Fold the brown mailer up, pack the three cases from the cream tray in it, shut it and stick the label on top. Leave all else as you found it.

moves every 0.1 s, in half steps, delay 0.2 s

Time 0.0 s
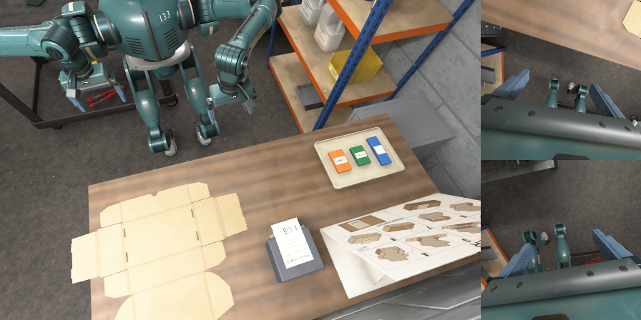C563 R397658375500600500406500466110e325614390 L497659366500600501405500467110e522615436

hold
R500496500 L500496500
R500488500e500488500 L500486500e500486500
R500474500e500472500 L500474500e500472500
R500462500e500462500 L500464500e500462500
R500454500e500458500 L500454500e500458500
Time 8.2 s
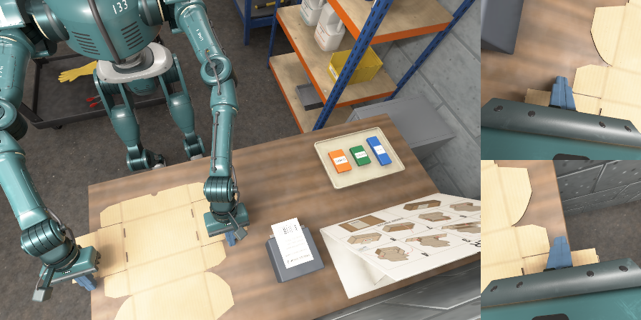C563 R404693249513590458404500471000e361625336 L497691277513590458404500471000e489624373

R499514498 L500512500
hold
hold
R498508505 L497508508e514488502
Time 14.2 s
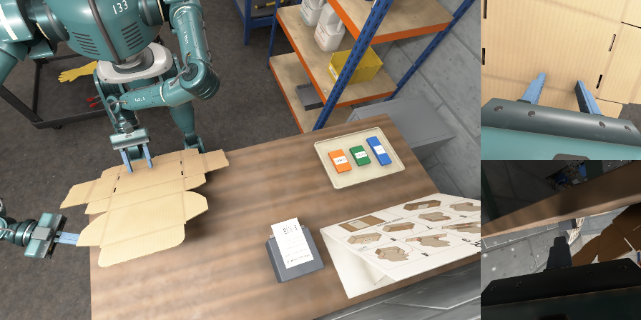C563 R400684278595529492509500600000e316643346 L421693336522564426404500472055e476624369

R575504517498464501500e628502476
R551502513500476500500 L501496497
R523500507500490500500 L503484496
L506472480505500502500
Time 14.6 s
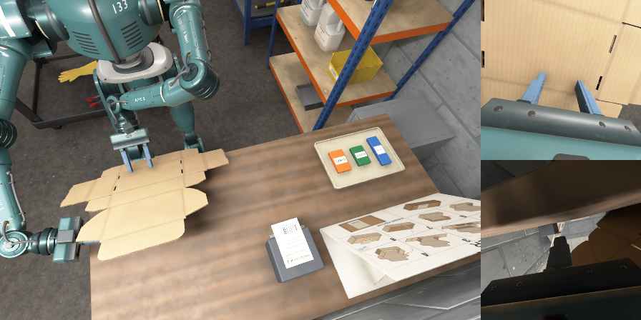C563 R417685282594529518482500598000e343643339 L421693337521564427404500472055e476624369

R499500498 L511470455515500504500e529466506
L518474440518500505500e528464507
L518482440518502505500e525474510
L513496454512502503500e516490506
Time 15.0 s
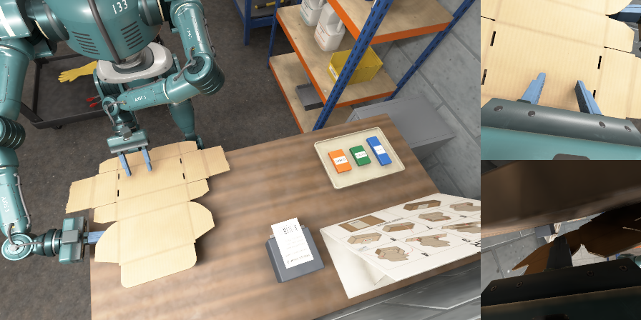C563 R417685282594529518481500598000e344643339 L424687328520571432404500472055e481618370

L509510469e504502500
L506522484
L502526495
L501532497
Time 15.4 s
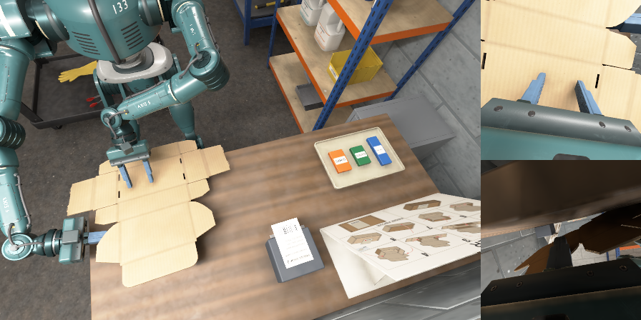C563 R417685282594529518481500598000e344643339 L426688321518575436404500473055e483617371

L502538499
L500538500503500501500
hold
hold
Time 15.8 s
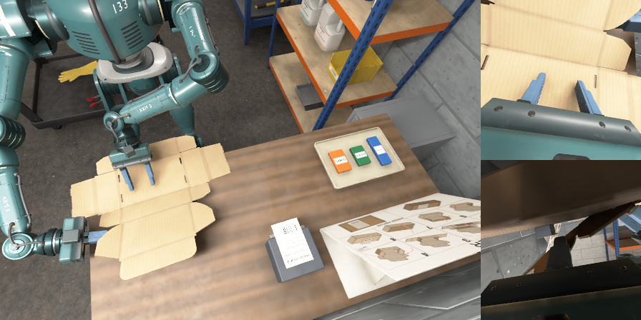C563 R417685282594529518481501598000e344643339 L426691320519573435404500472055e483619371

R502494499502498499500
R506470517502488499500
R506444535500480500500
R503438552500482500500 L499530503
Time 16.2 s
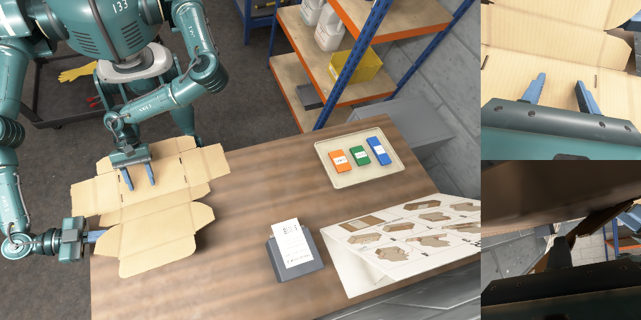C563 R417683284593529521478500598000e343642339 L426691320519573434404500472055e482620370

R495444563502488499500
R490454571503494501500
R484474577500498504500e408470522
R478494579499498507500
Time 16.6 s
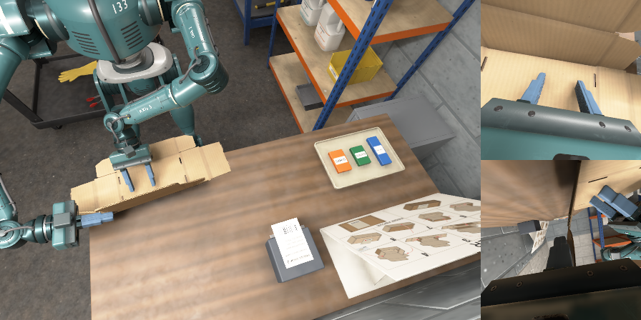C563 R416670296591530529469501595000e326636340 L427691319520573434404500471055e482620370

R478506579499500512500
R479520577497500512500
R481526562498498510500
R497506504503496501500
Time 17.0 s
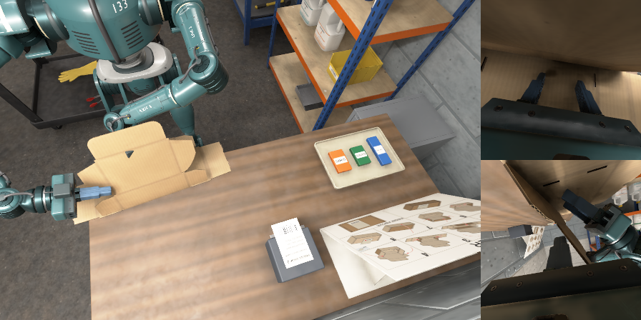C563 R412670312589536528470501595000e312631345 L427691319520572434404500471055e482620370

R516488446507494492500
R526490403505498487500
R528506398505500487500
R525524408
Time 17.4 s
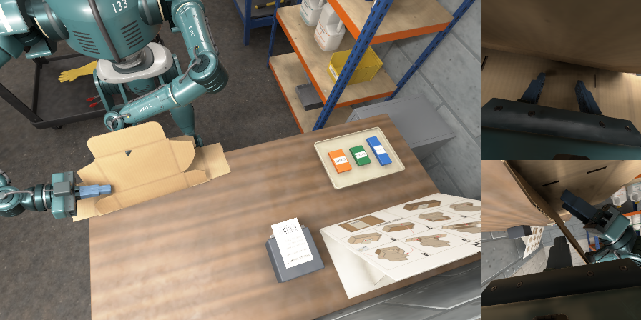C563 R413669306590533529469501595000e316633343 L426691320519572434404500472055e482620370

R522538421501504497500
R498540432500512500500
R456534441500528504500e480502505
R417524447500540509500
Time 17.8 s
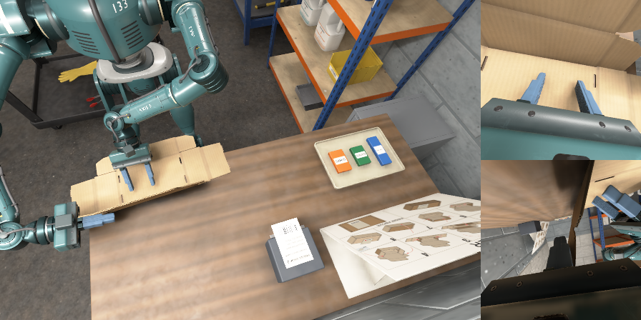C563 R416676289592529526472500596000e335639339 L426691320519573434404500472055e482620370

R394512456499544512500
R410504470498536510500
R453502485500520504500
R490502494
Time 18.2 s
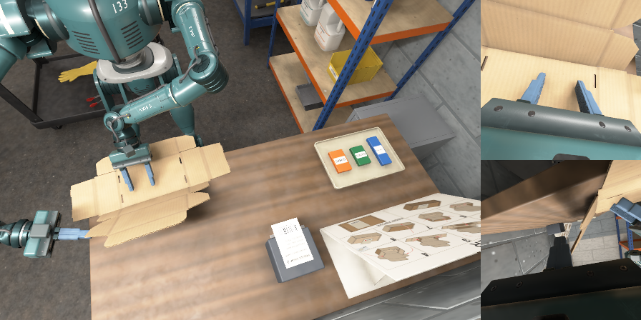C563 R399678281593536501498501600000e320637342 L426691320519573434404500472055e482620370

hold
hold
hold
hold
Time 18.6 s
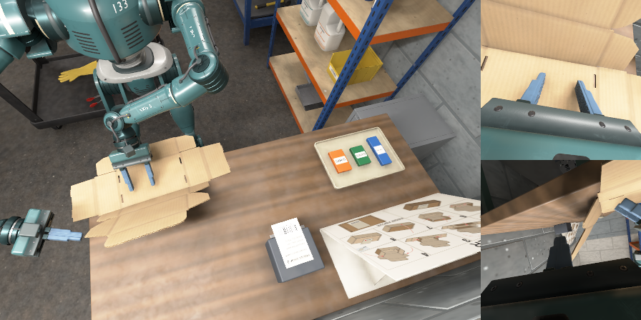C563 R396678280593537497504500600000e314635345 L426691320519573434404500472055e482620370

R502506495
hold
hold
hold
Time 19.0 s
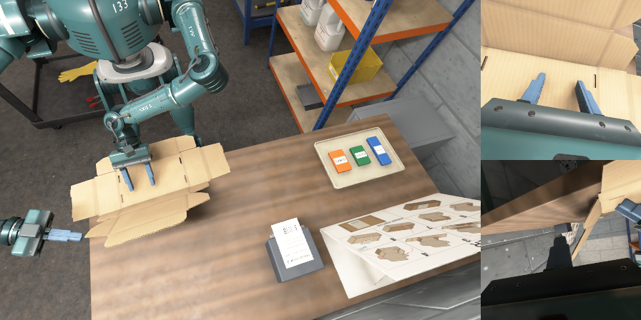C563 R396678279593537497503501600000e314636345 L426691320519573434404500472055e482620370

R489490528485476514500 L499516503
R476478560467452525500 L501502506508500503496
R468472571463442529500 L502490519508500503500
R469474575461440530510 L507482532508500503492e515480504
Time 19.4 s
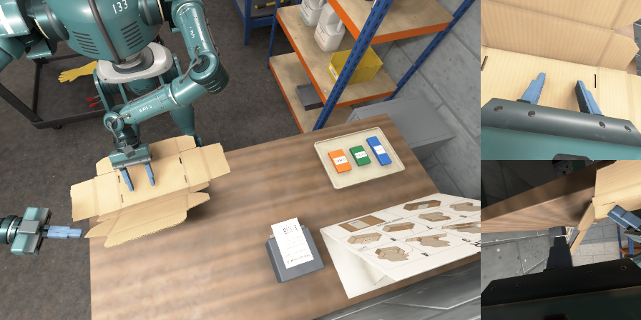C563 R394676285589545507486512598000e311632345 L426691320519575436404500472052e483619371

R478476570461442530507 L511486546509498505500e520480506
R489484565461442530517 L514496557513498505492
R510496557463442529500 L515502559513498505500
R529506550465444528527e531466481 L514502562512498503492
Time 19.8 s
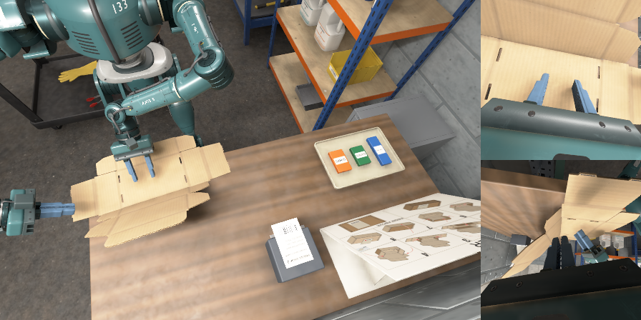C563 R389671299572565524448528580004e308624346 L428688328517579441404500472039e486616372

R544514541468450526500e545468474 L514502562512498503500
R549516532469454524523 L514502562515498504493
R553518528471456523500 L514504562515498504500
R555518527473458522519 L514504562513498505492
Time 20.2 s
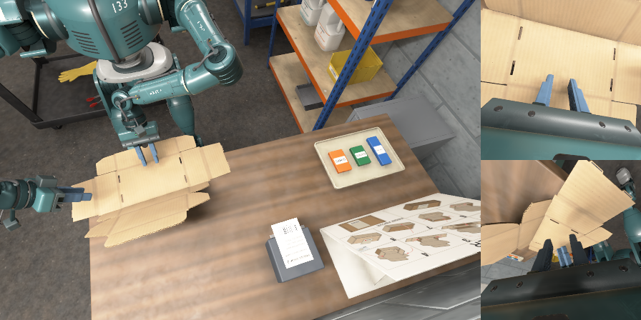C563 R396673309546584529416531545036e314616342 L431688342516584449404500470023e492616374

R552518526473458522500 L514502562513498505500
R552518526472458520519 L514500562513498505495
R552518526472458520500 L514502562512496503500
R553518523472458520519 L515504559512498503494e519496511
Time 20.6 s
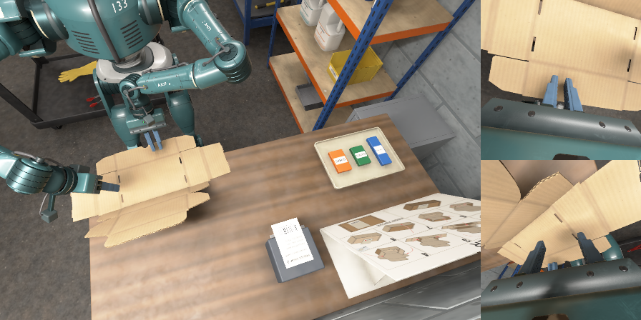C563 R409677315521596520402520504068e332611336 L434688357513590459405499469006e499617378

R552524521472460520500e586478494 L513512549510498502500e512498506
R550536520474462519505e583490498 L510522535507498501500
R532552511484476512500e557510499 L506532517503500501500
R512564503494492505500e530526499 L504534503497500499500
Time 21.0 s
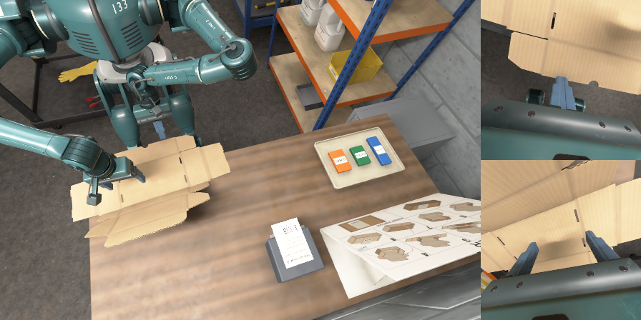C563 R419681319504600505404505474088e345608335 L437690367512593465406500467000e502617380

R502546499498498501500 L501524497
L499508498
hold
hold
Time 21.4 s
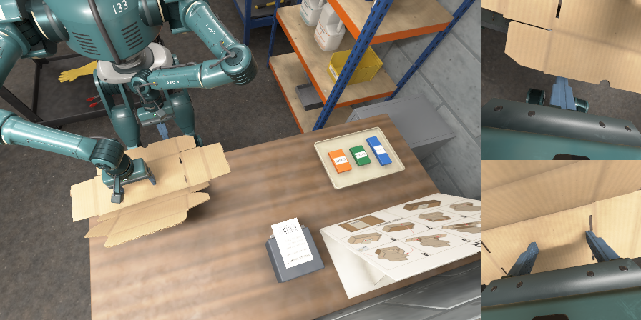C563 R422691320500600500406500467088e353612335 L438696368512593465406500467000e502621380

hold
hold
R499500503
R500498504
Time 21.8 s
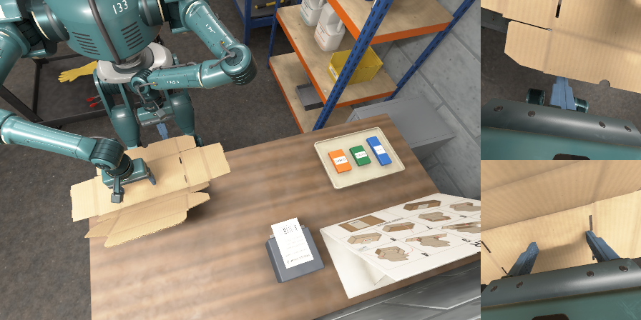C563 R422691320500600500406500467088e353612335 L437696368512593465406500467000e502621380

hold
hold
hold
R499512498 L502512495
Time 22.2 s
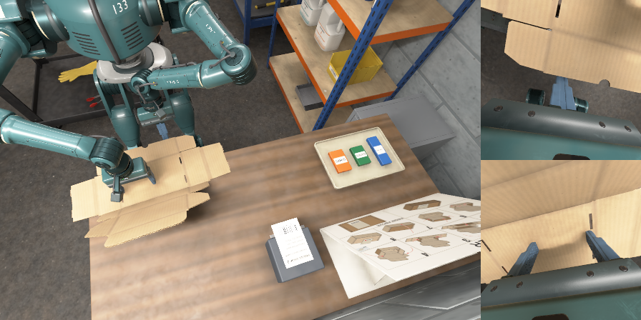C563 R422691321500600500406500467088e353611335 L437696368512593465406500467000e502621380

R499522498 L504524489
R499528498 L506530488
R498526496 L506524488
R498528496 L504494489
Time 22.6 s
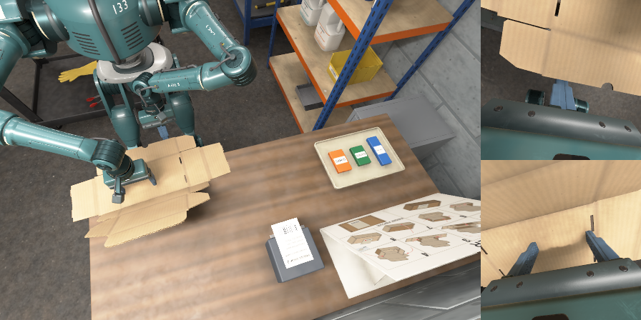C563 R422693321500600500406500467087e353613335 L438699367512593465406500467000e502622380

L505464487e505468502
L505448482
L507446477
L509448469497500499500
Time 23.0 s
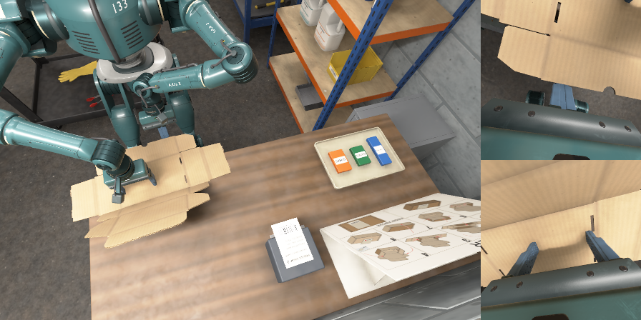C563 R422693320500600500406500467087e353613335 L439694365512593465406500467000e503619381

L512454461495500498500
L516460450489498496500
L518470445484498494500
L518480445479500493500e500480500
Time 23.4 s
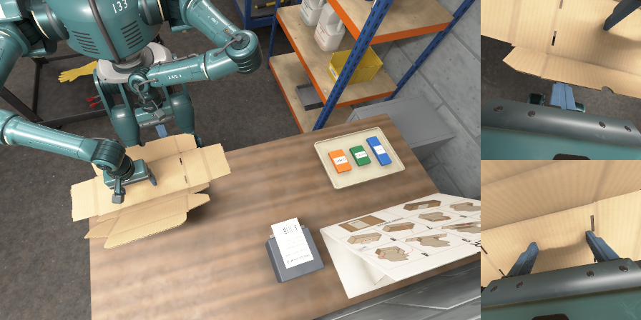C563 R422693320500600500405500467087e353613335 L441685358514591462406500467000e505613383

L517490447476500492500
L515498453476500492500
L515504457476500492500
L514508460474500492500
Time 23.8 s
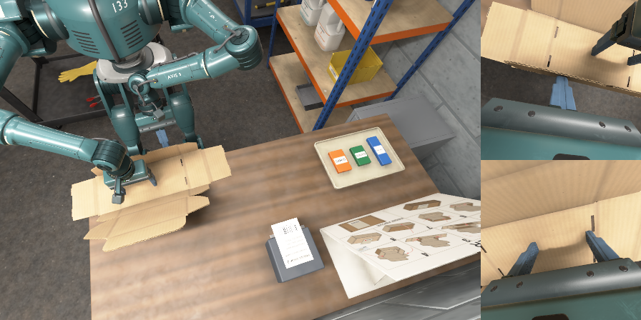C563 R422693320500600500405500468087e354613335 L444682349518584450406500467000e505610383

L513512463474500492500
L512516465476500492500
L510514475483498493500
L496496515512498503500
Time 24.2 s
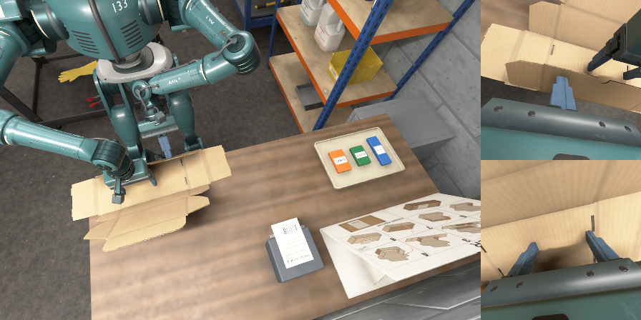C563 R422693320500600500405500468087e354613335 L447684342523571434405500467000e503615381

L482480555545498514500e520462515
L472490585562500523500e523468520
L467506589565502524500e522490518
L479508557543502515500
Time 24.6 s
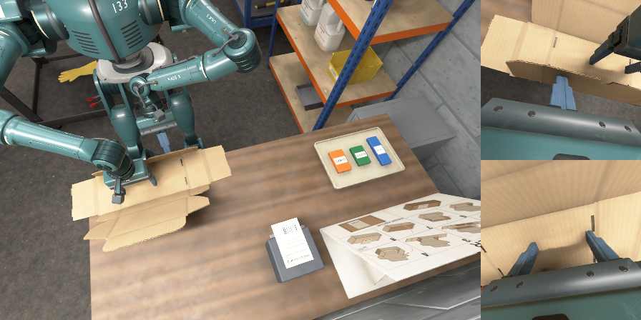C563 R422693320500600500405500468087e354613335 L444682349519583448406500466000e504612382

L492504520
L499502503505500502500
hold
hold
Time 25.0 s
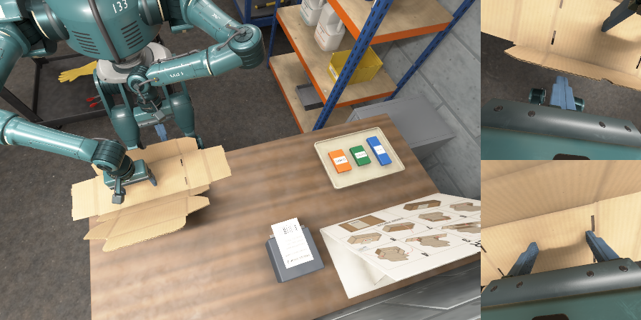C563 R422693320500600500405500468087e354613335 L440683360510595470406500467000e507611384

hold
hold
L500504496
hold
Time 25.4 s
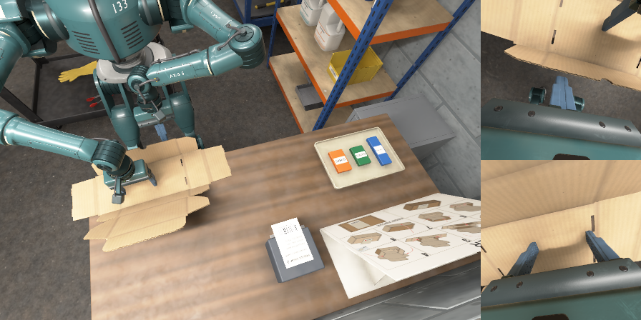C563 R422693320500600500405500468087e354613335 L441683360510595471406500467000e507611384

hold
L501502497
hold
hold
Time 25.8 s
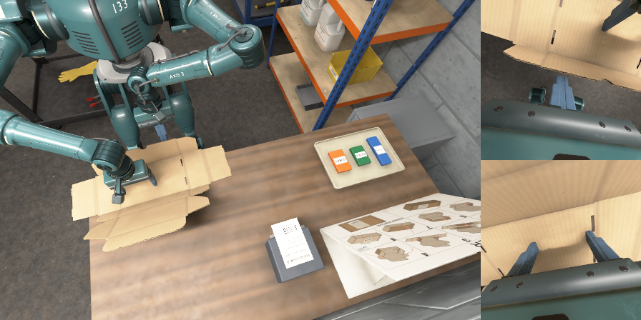C563 R422693320500600500405500468087e354613335 L440683359510595471406500467000e507611384

L522506505501504526500e561498557
L544510512504510554500
L553510519504512564500
L552508520504514564500
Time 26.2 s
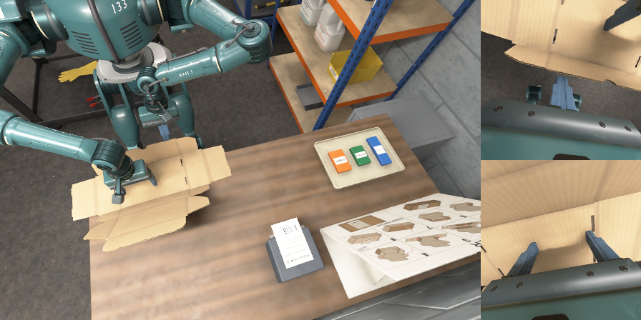C563 R422693320500600500405500468087e354613335 L443684360497596472406488469000e512611389

L548506517504514563500
L545504514502510559500
L544502512502510555500
L540498490500508536500e505526547
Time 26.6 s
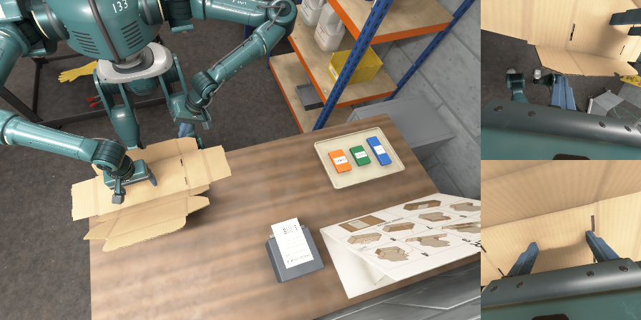C563 R422693320500600500405500468087e354613335 L454685365450584477419446476000e533618424

L529498459e497520495
L523500442502502504500
L519500438
L509502436
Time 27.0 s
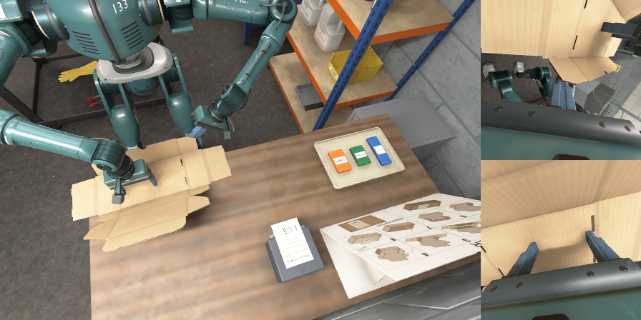C563 R422693320500600500405500468087e353613335 L462685361433571479432429479000e535623435

L497502435
L479502443
L461502452
L448502470
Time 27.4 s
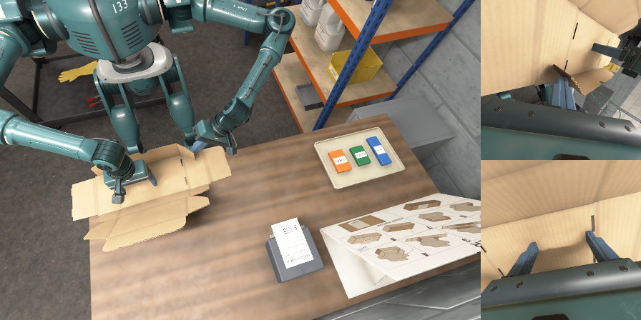C563 R422693320500600500405500468087e354613335 L463685348432571480432429479000e532625425

L441502484
L440502505e489494472
L444502518e495490485
L489502501499500503500
